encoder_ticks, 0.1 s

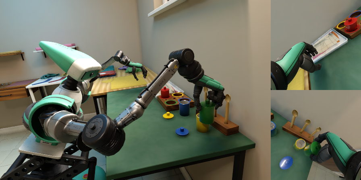R joints 121 50 -58 74 69 -88 17, 716 -341 917, 0 1 -100, 100 1 0, 45, tips 15 16 124, 24 76 125, 6 76 125, -10 42 56, -22 41 51. L joints 126 77 -68 120 76 -78 40, 587 284 902, 18 0 -98, -98 5 -18, 41, tips 14 -19 124, 21 -75 125, 4 -75 126, -13 -75 122, -28 -77 109. Torso joints 32. Base. Camera 397 -838 1189, 12 94 -31, 98 -16 -11
3421,2621,1387,2885,2838,1045,2244,45,15,16,124,24,76,125,6,76,125,-10,42,56,-22,41,51,3476,2929,1273,3412,2914,1155,2502,41,14,-19,124,21,-75,125,4,-75,126,-13,-75,122,-28,-77,109,32,0,0,2048

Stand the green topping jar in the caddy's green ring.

3440,2616,1366,2934,2846,1029,2303,30,16,38,120,23,66,123,6,65,122,-11,43,56,-22,42,51,3479,2928,1275,3411,2915,1153,2501,41,15,-19,124,21,-75,125,4,-74,126,-13,-75,122,-28,-76,109,31,0,0,2048
